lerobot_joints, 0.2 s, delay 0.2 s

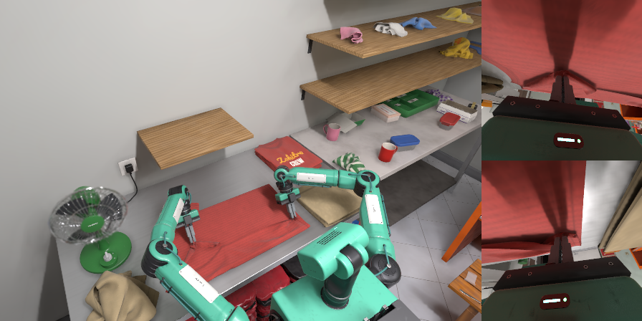R joints 104 40 -104 90 -54 107 -129, 530 -231 884, -55 -1 -83, 0 -100 1, 3. L joints 107 27 -119 64 -47 112 -148, 622 245 887, -61 1 -79, -1 -100 0, 3. Torso joints 458. Base. Camera -213 467 1974, 69 -38 -61, -48 -88 1
{"right_j1.pos": 103.6, "right_j2.pos": 40.1, "right_j3.pos": -103.7, "right_j4.pos": 90.3, "right_j5.pos": -54.3, "right_j6.pos": 107.2, "right_j7.pos": -128.5, "right_grip.pos": 3, "left_j1.pos": 107.4, "left_j2.pos": 26.6, "left_j3.pos": -119.1, "left_j4.pos": 63.6, "left_j5.pos": -47.2, "left_j6.pos": 111.5, "left_j7.pos": -147.8, "left_grip.pos": 3, "t1.pos": 458.0, "forward.pos": 0.0, "left.pos": 0.0, "turn_left.pos": 0.0}

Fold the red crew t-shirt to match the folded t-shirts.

{"right_j1.pos": 106.9, "right_j2.pos": 41.4, "right_j3.pos": -106.1, "right_j4.pos": 94.3, "right_j5.pos": -51.9, "right_j6.pos": 105.7, "right_j7.pos": -127.0, "right_grip.pos": 1, "left_j1.pos": 109.5, "left_j2.pos": 28.3, "left_j3.pos": -118.8, "left_j4.pos": 67.2, "left_j5.pos": -46.2, "left_j6.pos": 111.9, "left_j7.pos": -145.7, "left_grip.pos": 2, "t1.pos": 457.3, "forward.pos": 0.2, "left.pos": 0.0, "turn_left.pos": 0.0}
